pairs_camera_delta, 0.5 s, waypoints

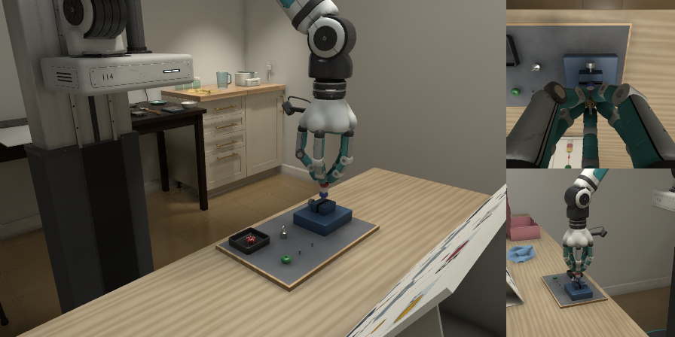R 141 10 731, 1 94 33, 99 4 -16, 14, tips 0 -16 147, 15 -5 147, 9 12 147, -9 11 147, -14 -5 147. Camera 368, -2 -94 -33

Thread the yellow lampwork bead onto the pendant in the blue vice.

position x=+0 y=-10 z=-4 grip=+11 thumb thumb_x=+0 thumb_y=-5 thumb_z=+0 index index_x=+5 index_y=-2 index_z=+0 middle middle_x=+3 middle_y=+5 middle_z=+0 ring ring_x=-4 ring_y=+6 ring_z=+0 little little_x=-6 little_y=-2 little_z=+0
